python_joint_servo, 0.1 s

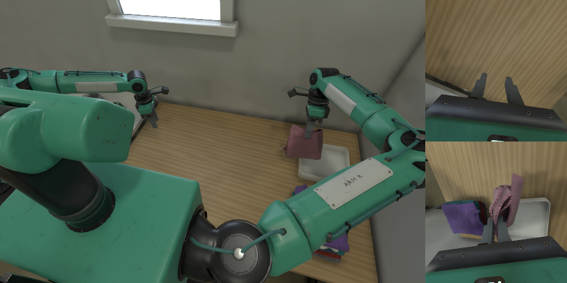R joints 103 51 -111 79 109 -98 -64, 601 -410 221, -34 0 -94, 94 0 -34, 7. L joints 100 48 -110 106 97 -72 -15, 564 223 173, -1 -10 -99, -94 -33 5, 38. Torso joints 628. Base. Camera -28 -255 871, 60 22 -77, 28 -96 -5
right.servo_j([1.791, 0.896, -1.943, 1.384, 1.896, -1.715, -1.123])
right.gripper.move(0.007)
left.servo_j([1.743, 0.838, -1.916, 1.856, 1.689, -1.252, -0.256])
left.gripper.move(0.038)
torso.move(0.628)
base.move(0.000, 0.000, 0.000)

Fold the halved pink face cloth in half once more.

right.servo_j([1.791, 0.897, -1.943, 1.385, 1.895, -1.714, -1.122])
right.gripper.move(0.004)
